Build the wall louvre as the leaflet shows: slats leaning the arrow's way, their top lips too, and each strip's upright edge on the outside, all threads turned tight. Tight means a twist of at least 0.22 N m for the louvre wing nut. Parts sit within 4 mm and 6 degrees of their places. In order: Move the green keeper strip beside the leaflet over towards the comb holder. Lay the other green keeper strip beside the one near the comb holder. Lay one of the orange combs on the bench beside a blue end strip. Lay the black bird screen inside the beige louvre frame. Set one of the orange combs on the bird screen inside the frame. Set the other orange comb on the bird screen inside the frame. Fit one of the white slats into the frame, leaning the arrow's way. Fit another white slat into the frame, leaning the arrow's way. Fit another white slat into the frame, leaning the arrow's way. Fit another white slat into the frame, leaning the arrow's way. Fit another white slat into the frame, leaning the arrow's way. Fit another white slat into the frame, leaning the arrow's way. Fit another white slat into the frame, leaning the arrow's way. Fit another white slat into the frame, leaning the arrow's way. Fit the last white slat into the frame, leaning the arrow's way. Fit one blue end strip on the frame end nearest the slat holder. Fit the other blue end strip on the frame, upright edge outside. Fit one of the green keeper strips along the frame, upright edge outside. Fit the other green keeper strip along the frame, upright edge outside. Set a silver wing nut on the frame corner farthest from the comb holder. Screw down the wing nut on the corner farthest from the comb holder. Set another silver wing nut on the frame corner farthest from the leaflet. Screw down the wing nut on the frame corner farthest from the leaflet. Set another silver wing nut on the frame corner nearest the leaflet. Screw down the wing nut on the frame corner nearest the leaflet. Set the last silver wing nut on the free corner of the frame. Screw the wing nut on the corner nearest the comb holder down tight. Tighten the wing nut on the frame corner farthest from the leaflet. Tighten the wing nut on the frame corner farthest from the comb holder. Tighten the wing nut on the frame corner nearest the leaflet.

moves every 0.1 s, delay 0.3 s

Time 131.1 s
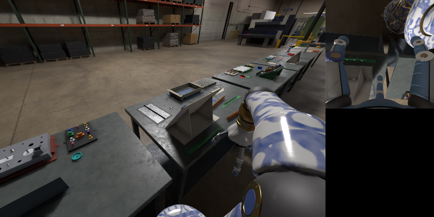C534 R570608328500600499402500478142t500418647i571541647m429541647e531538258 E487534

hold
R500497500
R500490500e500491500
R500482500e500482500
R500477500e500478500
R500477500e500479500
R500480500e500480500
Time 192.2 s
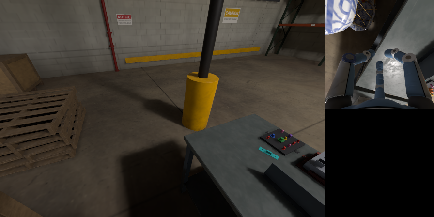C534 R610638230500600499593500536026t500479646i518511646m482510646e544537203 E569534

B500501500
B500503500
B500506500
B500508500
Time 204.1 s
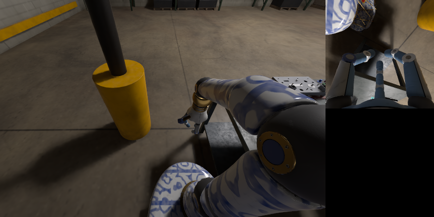C549 R538633335501600500500500600026t500479646i518511646m482510646e539532263 E500549

B540500501
B541500501
B542500500
B543499500
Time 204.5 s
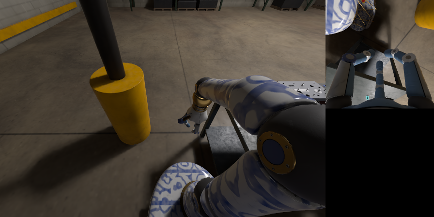C549 R538633334501600500500500600026t500479646i518511646m482510646e539532261 E500549

B544499500
B545500501
B546501501
B547500500
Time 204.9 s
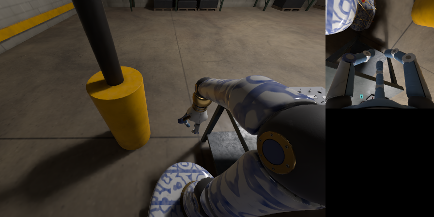C549 R538633335501600500500500600026t500479646i518511646m482510646e539532263 E500549

B548500500
B549500501
B549500501
B550500500
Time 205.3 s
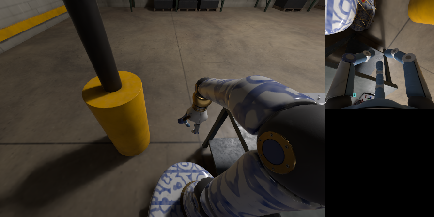C549 R538633335501600500500500600026t500479646i518511646m482510646e539532263 E500549

B551500500
B551500500
B551499501
B551499501
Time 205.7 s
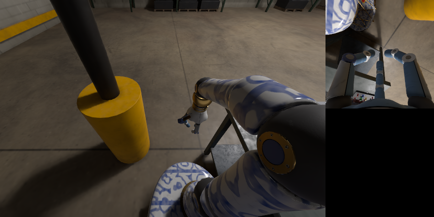C549 R538633335501600500500500600026t500479646i518511646m482510646e539532263 E500549

B552500501
B553500500
B552500500
B553500500
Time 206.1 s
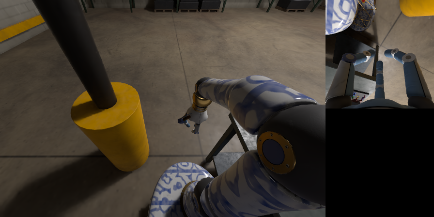C549 R538633335501600500500500600026t500479646i518511646m482510646e539532260 E500549

B553500501
B553500501
B552500500
B552500500
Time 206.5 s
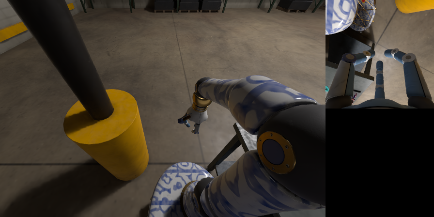C549 R538633334501600500500500600026t500479646i518511646m482510646e539532260 E500549

B552500501
B552500501
B552500500
B551500500
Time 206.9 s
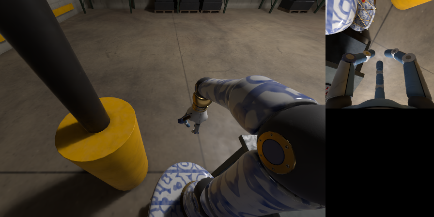C549 R538633334501600500500500600026t500479646i518511646m482510646e539532263 E500549

B551500501
B551500501
B550500500
B549500500
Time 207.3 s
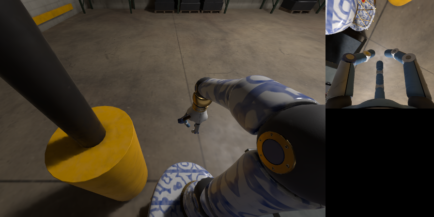C549 R538633335501600500500500600026t500479646i518511646m482510646e539532260 E500549

B548500501
B548500501
B547500500
B546500500
